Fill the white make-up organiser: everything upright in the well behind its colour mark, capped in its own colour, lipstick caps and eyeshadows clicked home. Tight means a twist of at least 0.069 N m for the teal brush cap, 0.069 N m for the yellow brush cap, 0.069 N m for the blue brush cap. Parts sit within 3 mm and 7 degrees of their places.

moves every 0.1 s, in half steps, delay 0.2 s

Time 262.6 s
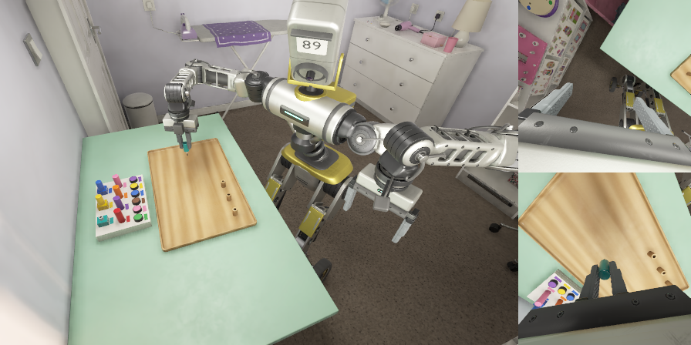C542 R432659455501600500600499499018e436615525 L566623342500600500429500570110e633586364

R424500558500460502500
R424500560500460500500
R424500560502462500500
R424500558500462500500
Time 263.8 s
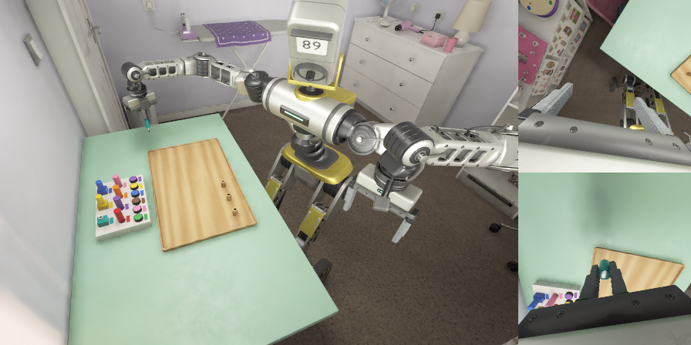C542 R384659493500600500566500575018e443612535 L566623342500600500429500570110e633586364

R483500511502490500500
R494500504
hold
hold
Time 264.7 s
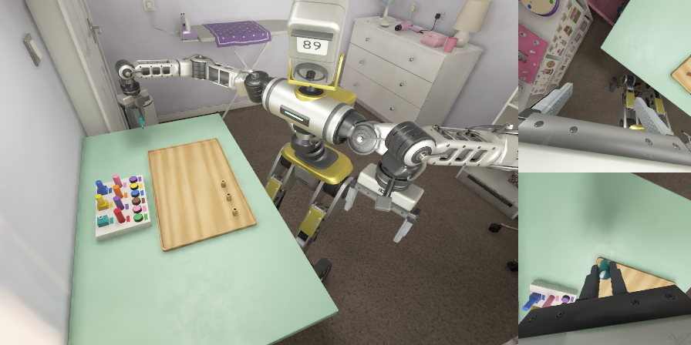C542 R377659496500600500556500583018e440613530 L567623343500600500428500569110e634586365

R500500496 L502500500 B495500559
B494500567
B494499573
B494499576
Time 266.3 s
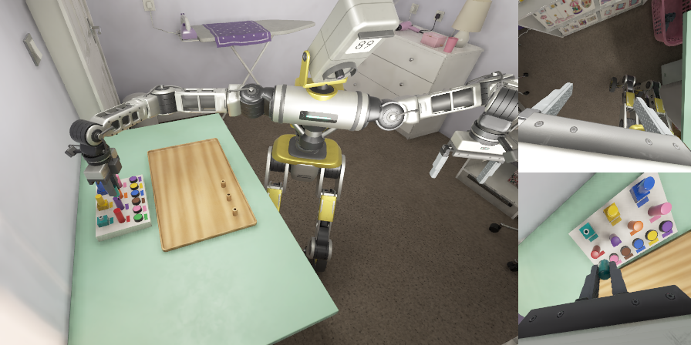C542 R391659394500600500496500600018e421613459 L635623382500600500401500514110e676586439

hold
R500488500
R494474498500496500500
R475468484500486502500
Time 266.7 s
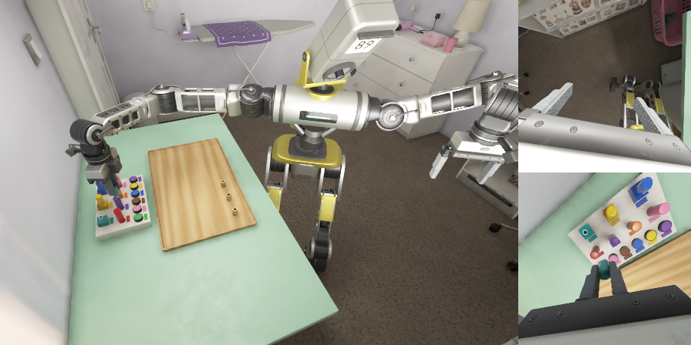C542 R391659394500600500497500600018e421613459 L635623381500600500401500514110e675586438

R454474469500476502500
R442502462500470500500
R442532464500466500500
R457558475500468502500
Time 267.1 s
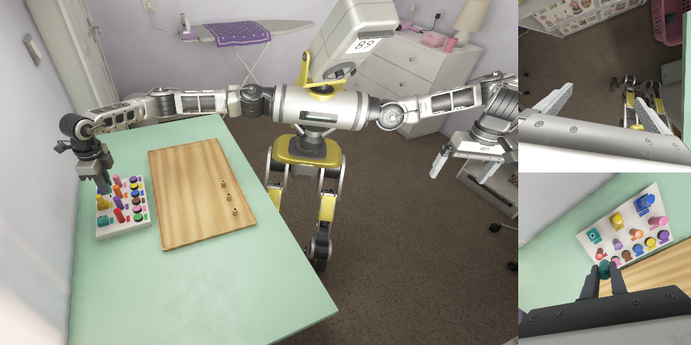C542 R386653391500600500487500599018e422614452 L635623382500600500401500514110e675586439

R475568484500472502500
R488558495500484502500
R498540498
R500518500
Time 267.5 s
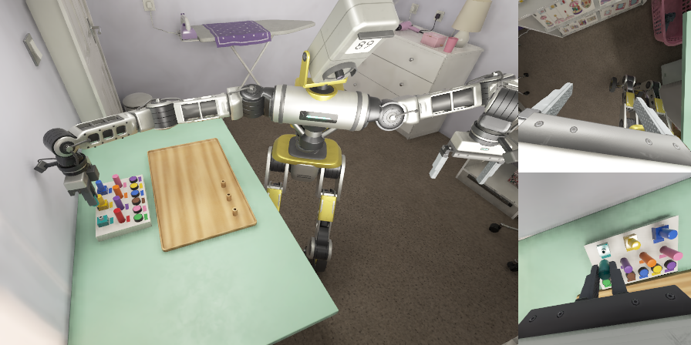C542 R377663386500600500465500594018e424617439 L635623382500600500401500514110e675586439

R500504500500500500500
hold
R500500500
hold
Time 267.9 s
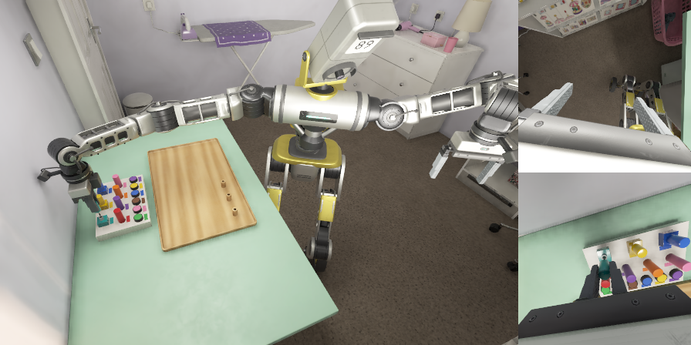C542 R376669386500600500463500593018e424619439 L635623382500600500401500514110e675586439

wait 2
R500502500
R498506498
R498514498
R500524500
R500532500
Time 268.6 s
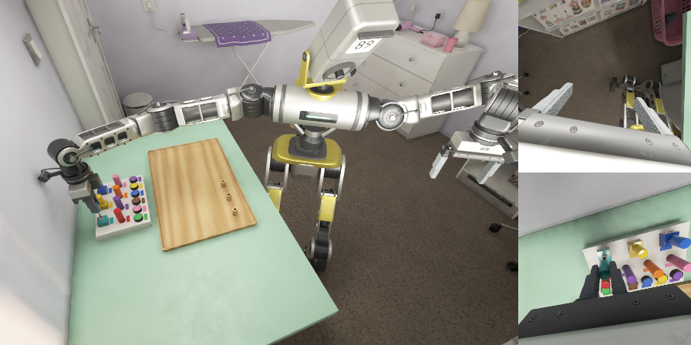C542 R376670385500600500463500593018e424619439 L635623382500600500401500514110e675586439

R500534500
R500530500
R500522500
hold
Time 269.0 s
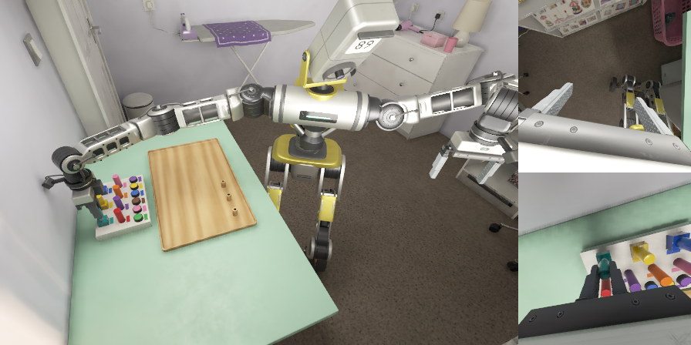C542 R376676385500600500463500593018e425621439 L635623382500600500401500514110e675586439

R500504500
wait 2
R500504500500500500508
hold
R500504500500524500500
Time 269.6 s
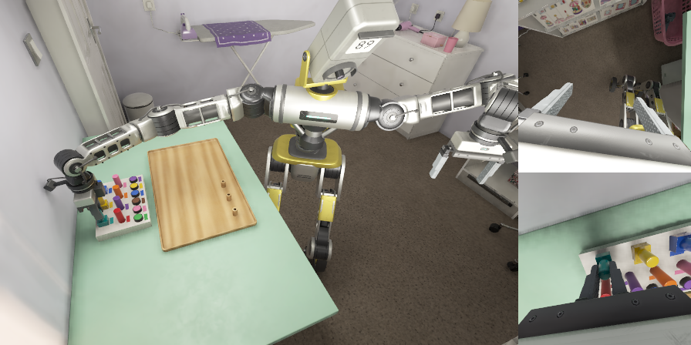C542 R376678385500600500463500593018e425622439 L635623382500600500401500514110e675586439

R500504500500564500500
R500504500500594500500
R500504500500606500500
R500504500500606500500
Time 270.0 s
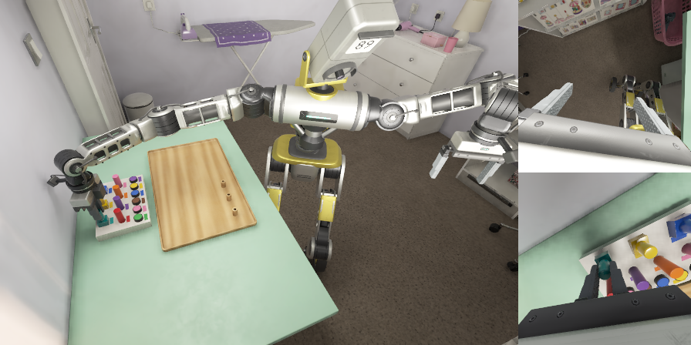C542 R376678385500600500492500600019e425622439 L635623382500600500401500514110e675586439

R500504500500606500500
R500502500500608500500
R500502500500608500500
R500502500500606500500
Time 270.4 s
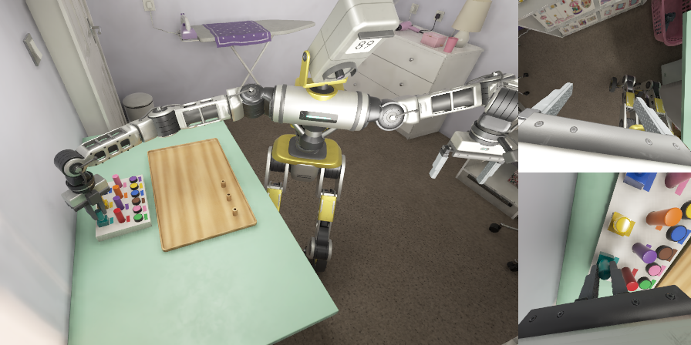C542 R376678386500600500564500577019e425622439 L635623382500600500401500514110e675586439

R500502500500606500500
R500502500500606500500
R500502500500606500500
R500502500500582500500
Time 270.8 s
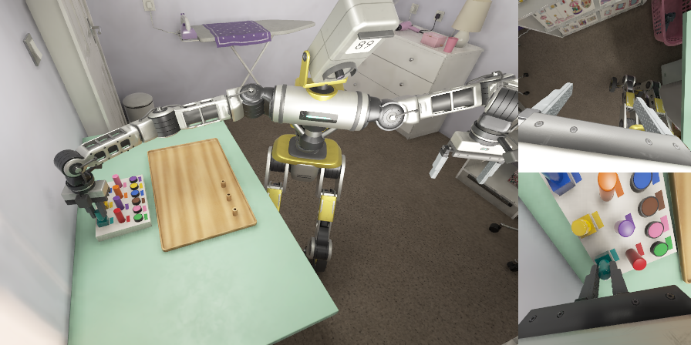C542 R376678385500600500600500508019e425622438 L635623382500600500401500514110e675586439

R500502500500540500500
hold
R500502500500502500500
hold
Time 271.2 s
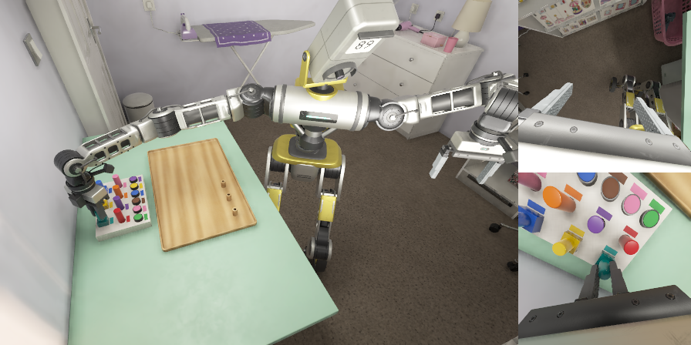C542 R376678385500600500593500462019e425623438 L635623382500600500401500514110e675586439

hold
R500502500500498500510
R500500500500498500509
hold
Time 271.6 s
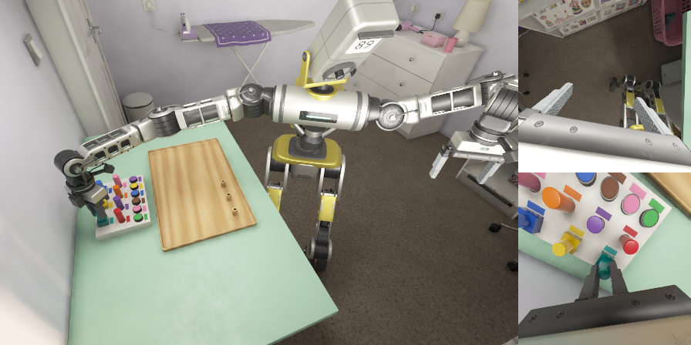C542 R376678385500600500592500462022e425623439 L635623382500600500401500514110e675586439

hold
R498500500500478500500
R498500500500440500500
R500500498500414500500
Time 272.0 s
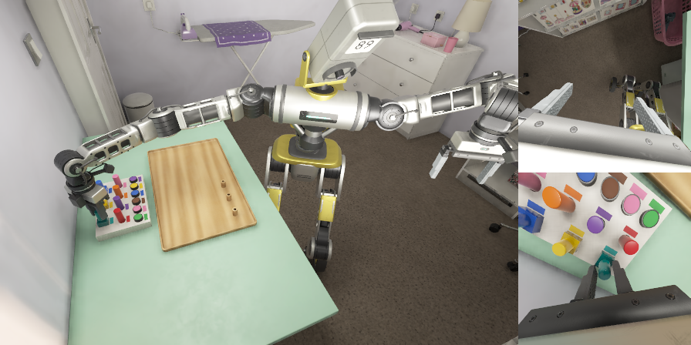C542 R376678386500600500593500464028e425623439 L635623382500600500401500514110e675586439

R500500500500404500500
R500500500500402500500
R500500500500402500500
R500500500500402500500
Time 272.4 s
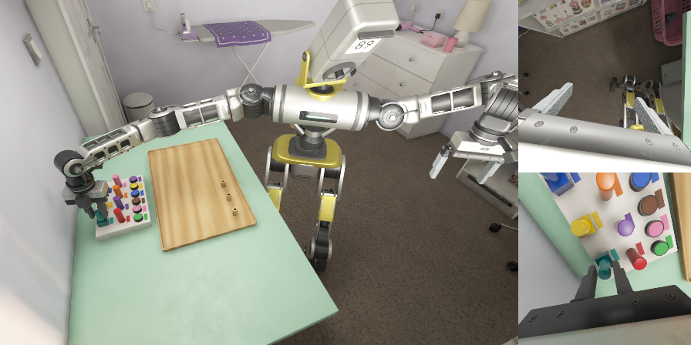C542 R376678385500600500597500525028e425622438 L635623382500600500401500514110e675586439

R500500500500402498500
R500500500500402498500
R502500500500402500500
R500500500500402500500
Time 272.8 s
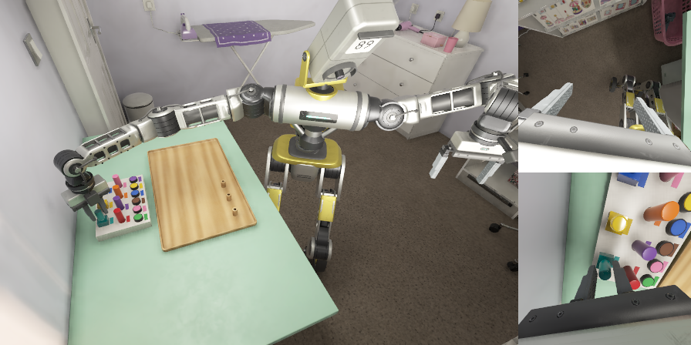C542 R376678385500600500556500583028e425622438 L635623382500600500401500514110e675586439

R500500502500404500500
R500500500500424500500
R500500500500462500500
hold
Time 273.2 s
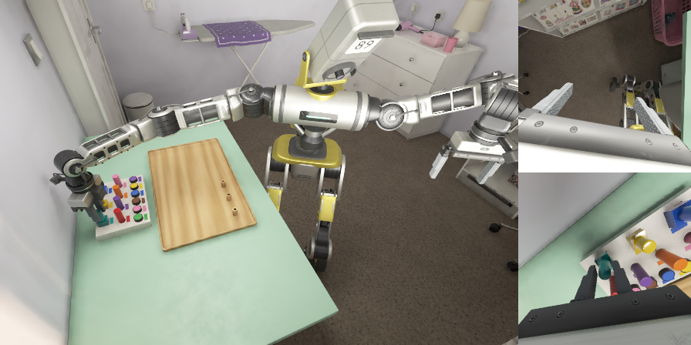C542 R376678385500600500489500599028e425622438 L635623381500600500401500514110e675586439

hold
R500500500500500500488
hold
hold
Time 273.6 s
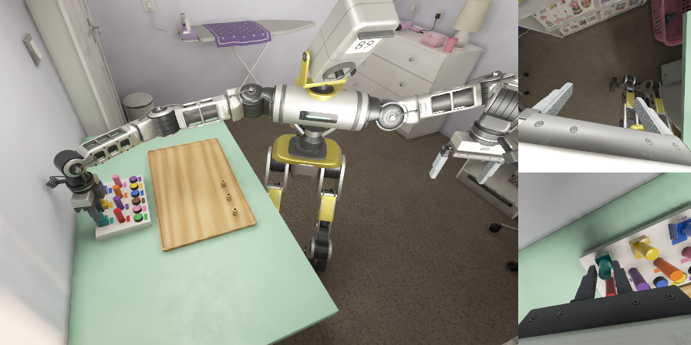C542 R376678385500600500479500598026e425622438 L635623382500600500401500514110e675586439

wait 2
R500502500
R500504500500522500500
R500504500500560500500
R500504500500588500500
R500504500500598500500
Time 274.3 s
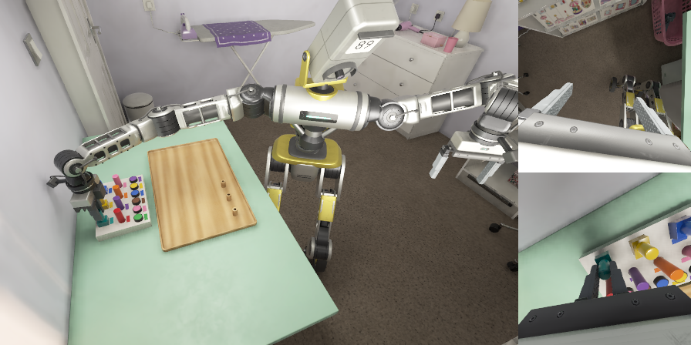C542 R376678385500600500485500599019e425622438 L635623382500600500401500514110e675586439

R500502500500600500500
R500502500500600500500
R500502500500598500500
R500502500500598500500
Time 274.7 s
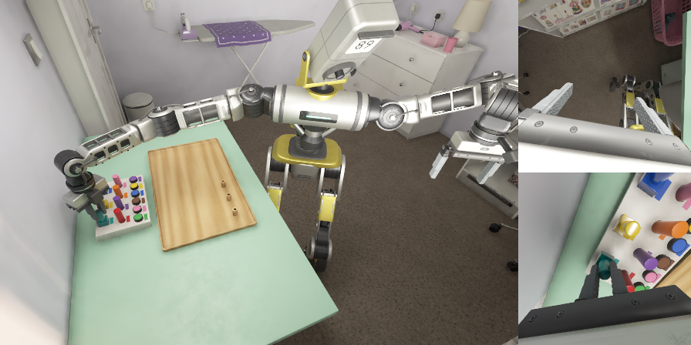C542 R376678385500600500550500587019e425622439 L635623382500600500401500514110e675586439

R500502500500598500500
R500502500500598500500
R498502500500598500500
R498502500500598500500
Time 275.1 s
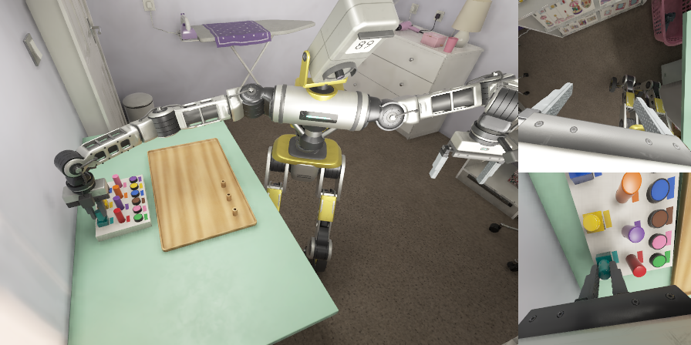C542 R376678385500600500595500531019e425622439 L635623382500600500401500514110e675586439

R498502500500576500500
R500502500500538500500
hold
hold
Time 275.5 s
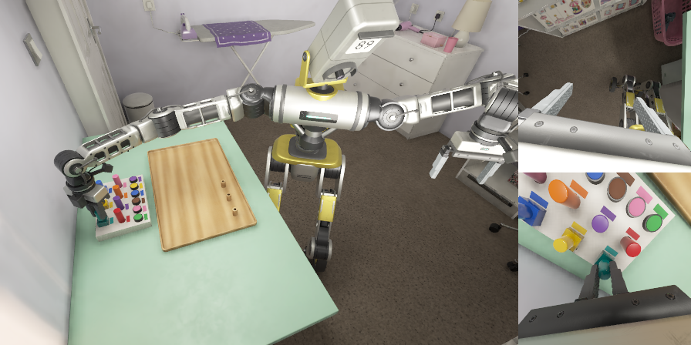C542 R376679385500600500594500466019e425623438 L635623382500600500401500514110e675586439

R498502500500498500509
R498500500
R500500500500500500500
hold
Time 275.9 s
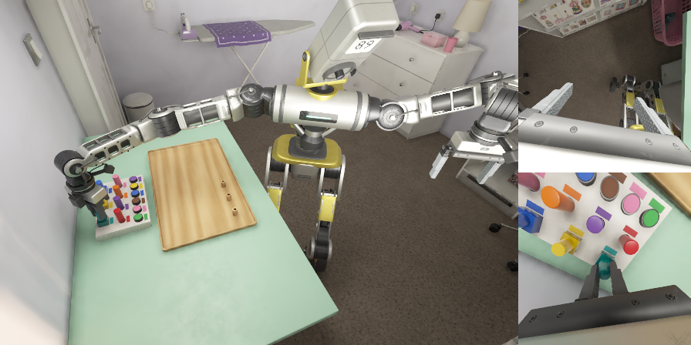C542 R376678385500600500593500462029e425623438 L635623382500600500401500514110e675586439

R500500500500494500500
R500500500500460500500
R500500500500424500500
R500498500500406500500
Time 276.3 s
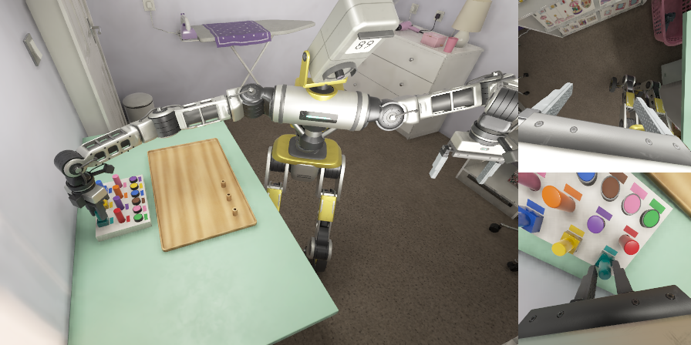C542 R376679385500600500593500464028e425623438 L635623382500600500401500514110e675586439

R500500500500402500500
R500500500500402500500
R500500500500402500500
R500500500500402500500
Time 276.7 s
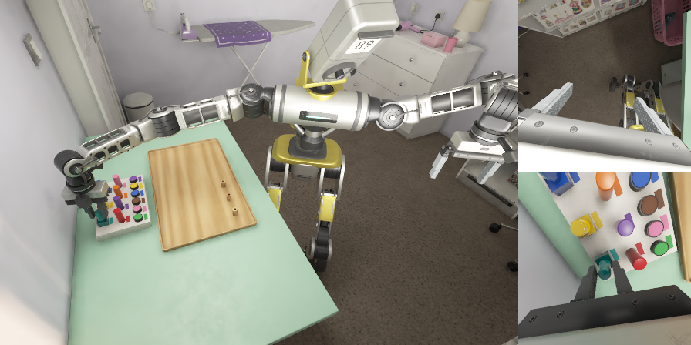C542 R376678385500600500597500525028e425622438 L635623382500600500401500514110e675586439

R500500500500402500500
R500500500500402500500
R500500500500402500500
R500500500500402500500
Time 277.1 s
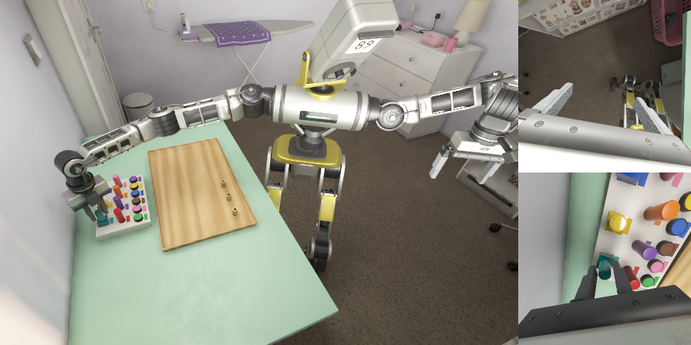C542 R376678385500600500556500583028e425622439 L635623382500600500401500514110e675586439

R500500500500410500500
R500500500500444500500
R500500500500478500500
hold
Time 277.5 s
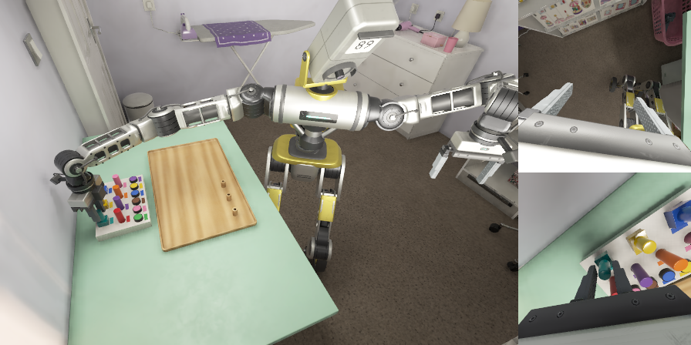C542 R376678385500600500489500599028e425622439 L635623382500600500401500514110e675586439

R500500500500500500488
hold
hold
hold
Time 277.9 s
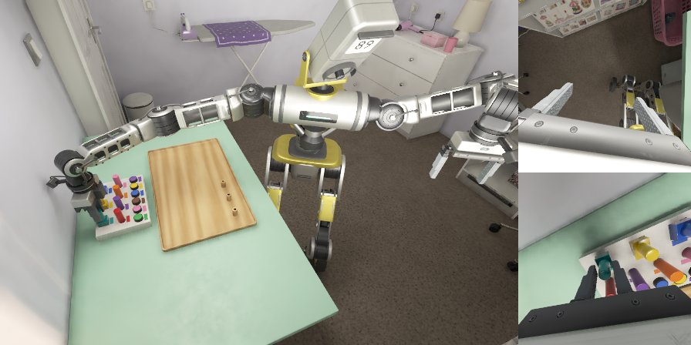C542 R376678385500600500479500598026e425622439 L635623382500600500401500514110e675586439

hold
R500502500
R500504500500508500500
R500504500500540500500
R500504500500576498500
R500504500500594498500
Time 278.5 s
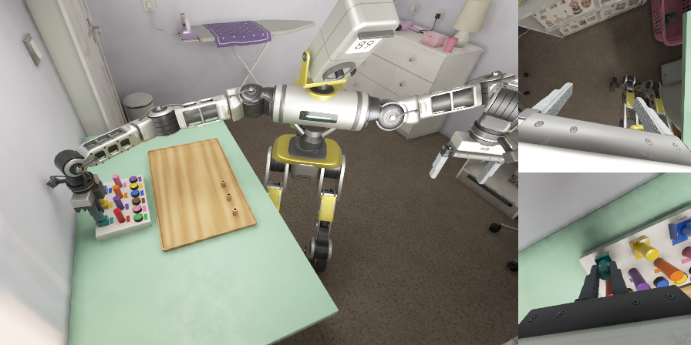C542 R376678385500600500481500598019e425622439 L635623382500600500401500514110e675586439

R500504500500598500500
R500504500500600500500
R500504500500600500500
R500504500500600500500
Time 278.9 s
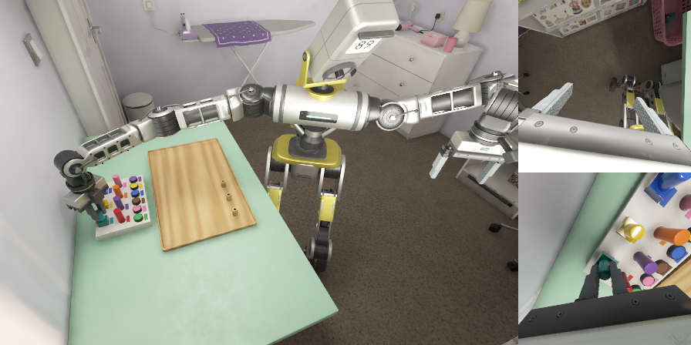C542 R376679385500600500542500591019e425622438 L635623382500600500401500514110e675586439

R500502500500598500500
R500502500500598500500
R500502500500598500500
R500502500500598500500
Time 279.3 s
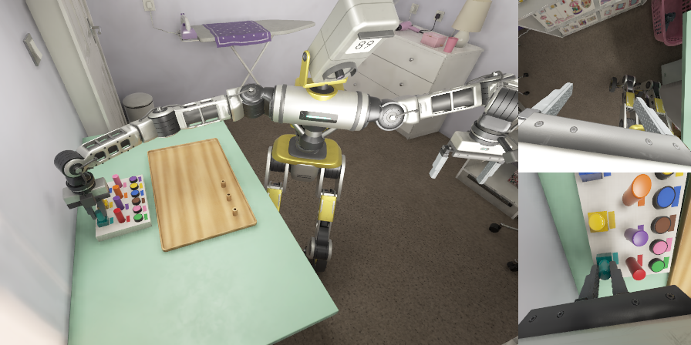C542 R376679385500600500591500540019e425622438 L635623382500600500401500514110e675586439

R498502500500592500500
R498502500500558500500
R498502500500522500500
hold
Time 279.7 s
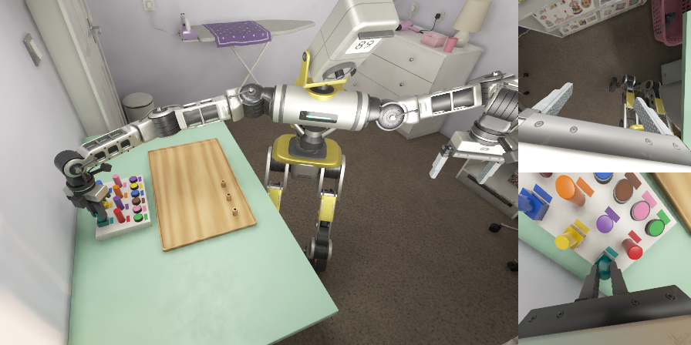C542 R376679385500600500596500471019e425623438 L635623382500600500401500514110e675586439

hold
R498502500500500502510
R498502500500500502509
R500500500
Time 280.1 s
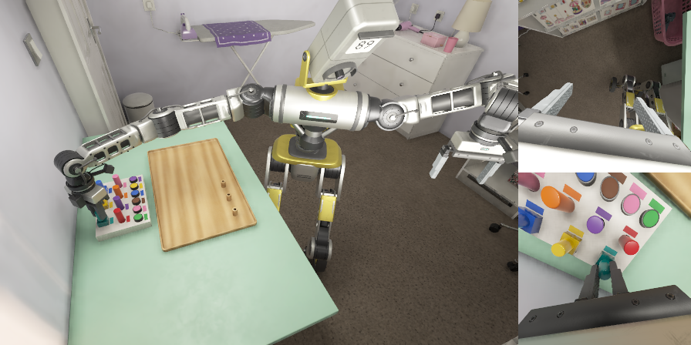C542 R376679385501600500592499462019e425623438 L635623382500600500401500514110e675586439

hold
R500498500500492500500
R500500500500460500500
R500500498500424500500
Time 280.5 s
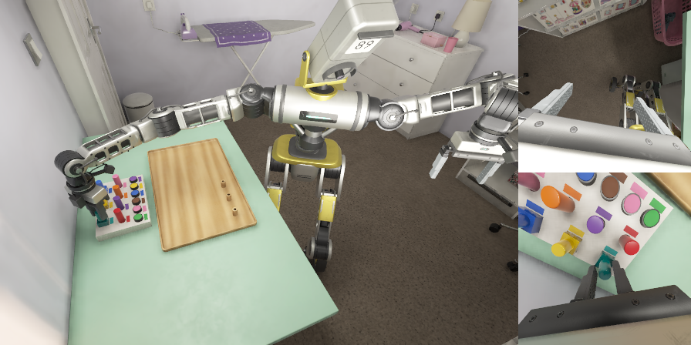C542 R376679386500600500592500462028e425623439 L635623382500600500401500514110e675586439

R500500500500406500500
R500500500500402500500
R500500500500400500500
R500500500500400500500
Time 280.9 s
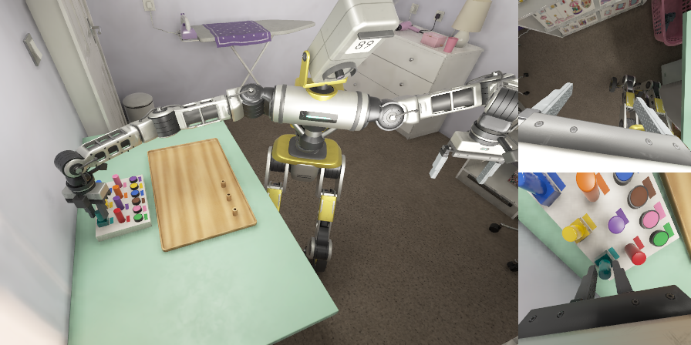C542 R376679385500600500600500508028e425623439 L635623382500600500401500514110e675586439

R500500500500402500500
R500500500500402500500
R500500500500402500500
R500500500500402500500
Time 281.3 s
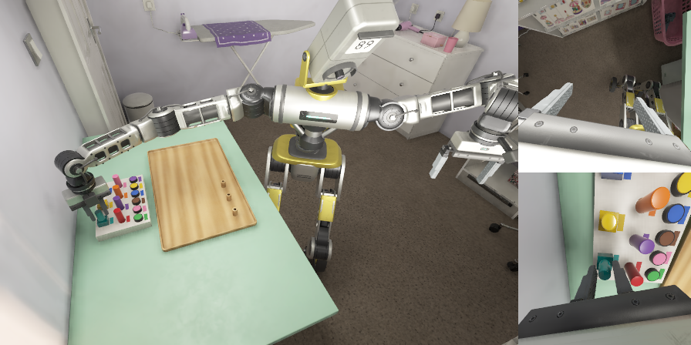C542 R376679385500600500569500572028e425622439 L635623382500600500401500514110e675586439

R500500500500402500500
R500500500500408500500
R500500500500442500500
R500500500500478500500
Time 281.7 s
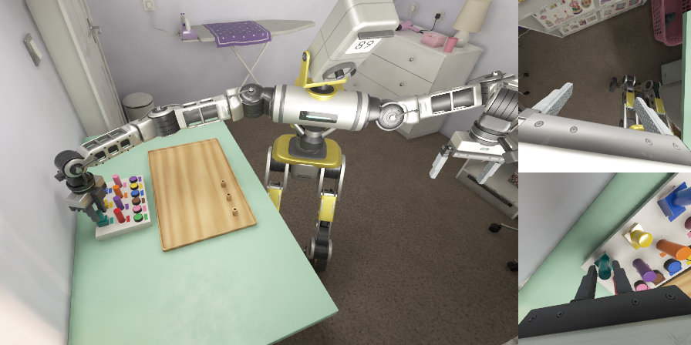C542 R376679385500600500504500600028e425622439 L635623382500600500401500514110e675586439

hold
R500500500500500500488
hold
hold
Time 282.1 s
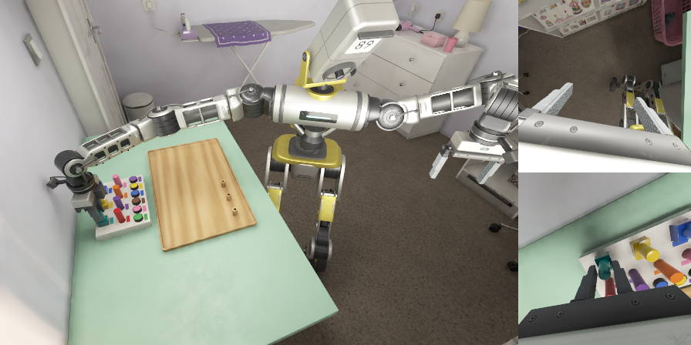C542 R376679385500600500477500597028e425622439 L635623382500600500401500514110e675586439

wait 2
R500502500
R500504500500508500500
R500504500500540500500
R500504500502576500500
